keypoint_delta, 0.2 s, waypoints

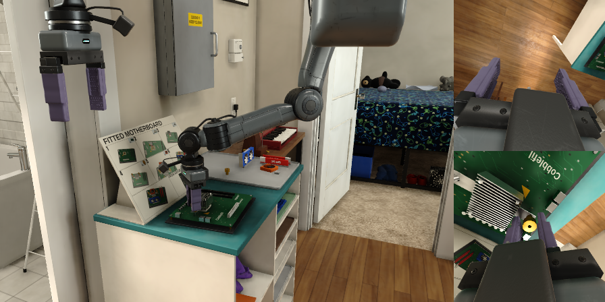R -104 480 1039, 1 100 0, 42 -1 -91, 28. L -247 102 605, 0 100 0, 24 0 97, 94. Base. Camera 1321, 0 28 96, 100 0 0

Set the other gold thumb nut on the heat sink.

R500485500497500506503500494 L500500500 B500500500
